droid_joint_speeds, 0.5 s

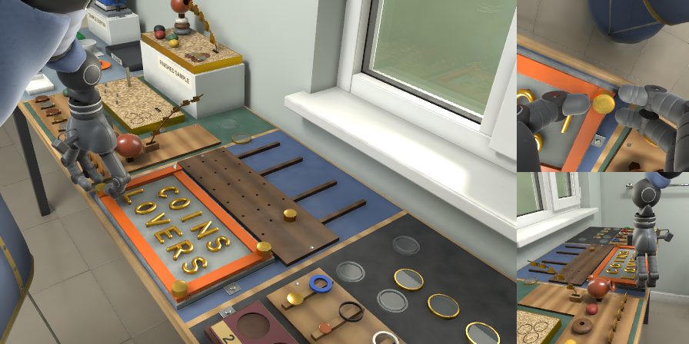R joints 139 1 -93 131 -53 34 88, 332 181 19, 0 0 -100, -79 61 0, 30, tips 0 -26 158, 15 27 160, -15 26 161. Torso joints 340. Base. Camera 596 -680 623, 6 83 -55, 100 -6 2

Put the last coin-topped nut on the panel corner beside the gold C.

[0.06, 0.09, -0.07, -0.08, -0.01, 0.11, -0.45, 0.81, 0.000, 0.000, 0.000, 0.000, 0.000, 0.000, 0.000, 0.000, 0.000, 0.000, 0.000, 0.000, 0.000]
